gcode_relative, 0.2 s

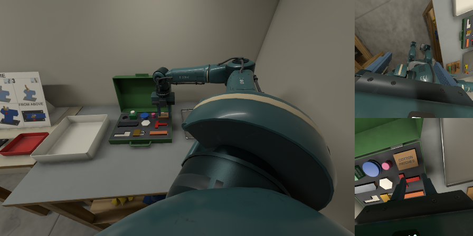R 397 -503 91, 1 0 -100, -86 -51 -1, 41. L 310 169 563, 0 0 -100, 0 -100 0, 110. Base. Head -60 41. Camera 71 -74 519, 38 -66 -65, -87 -50 0

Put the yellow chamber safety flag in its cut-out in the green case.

T1 G91 G1 X-45.6 Y-15.0 Z-5.1 A-0.1 B-0.3 C-0.6 S40.6
